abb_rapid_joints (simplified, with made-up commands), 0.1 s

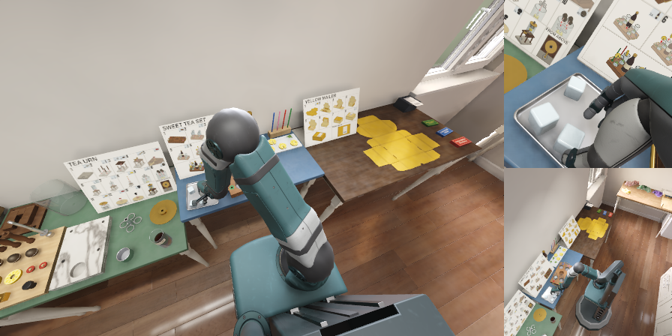R joints -35 37 129 -26 26, 443 304 54, -7 27 -96, 97 26 0, 29, tips 15 16 125, 15 77 126, 6 43 74. Torso joints 674. Base. Head -13 53. Camera 12 156 798, 59 -14 -80, -23 -97 0
MoveAbsJ [-35.1,37.2,128.9,-25.9,25.8], v10, fine, tool0;
g_MoveTo 29.0;
Set_thumb [15.0,16.4,124.5];
Set_index [15.2,77.4,125.5];
Set_middle [6.1,43.4,74.0];
Set_torso [674.1];
Set_base [0.0,0.0,0.0];
Set_head [-13.3,52.7];

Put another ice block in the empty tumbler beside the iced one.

MoveAbsJ [-35.1,37.6,128.7,-26.2,25.6], v20, fine, tool0;
g_MoveTo 29.4;
Set_thumb [15.2,16.1,124.5];
Set_index [15.2,77.8,125.5];
Set_middle [6.1,43.4,74.1];
